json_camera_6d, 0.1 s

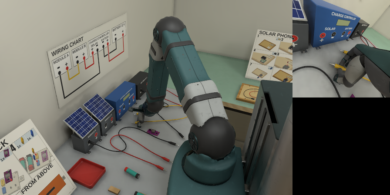R -37 125 1306, -28 80 53, 1 -55 84, 3, tips 17 30 106, 19 53 107, 6 43 74. Base. Camera 811, 0 -84 -54
{"arm": {"position": [-0.037, 0.125, 1.306], "rotation": [-0.961, -0.236, -0.143, 0.009, -0.545, 0.838], "gripper": 0.003, "thumb": [0.017, 0.030, 0.106], "index": [0.019, 0.053, 0.107], "middle": [0.006, 0.043, 0.074]}, "base": [0.000, 0.000, 0.000]}

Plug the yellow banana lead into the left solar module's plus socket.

{"arm": {"position": [-0.037, 0.125, 1.306], "rotation": [-0.961, -0.236, -0.143, 0.009, -0.545, 0.838], "gripper": 0.000, "thumb": [0.018, 0.037, 0.103], "index": [0.020, 0.048, 0.104], "middle": [0.006, 0.043, 0.071]}, "base": [0.000, 0.000, 0.000]}
